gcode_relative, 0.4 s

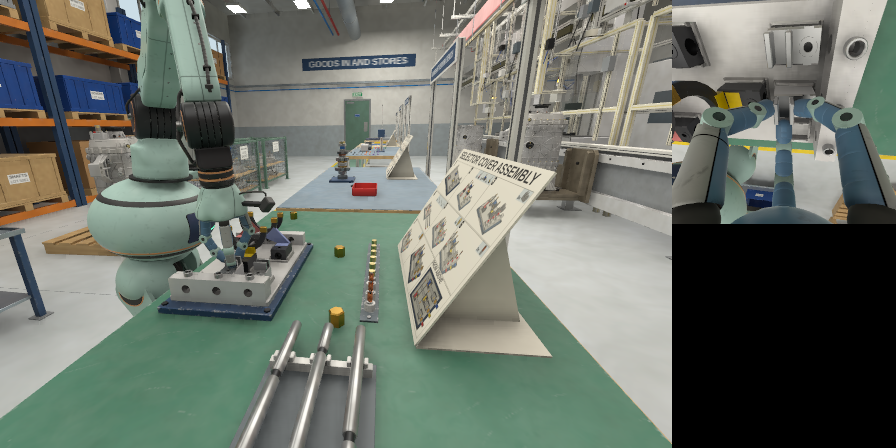R 318 -307 878, -2 11 -99, -53 -84 -8, 17, tips 0 -18 146, 16 9 146, -11 6 144. Base. Camera 610 -847 1120, -14 95 -29, 99 14 -2

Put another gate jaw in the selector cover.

G91 G1 X-0.7 Y-1.0 Z-2.7 A-1.4 B-0.2 C0.0 S2.0
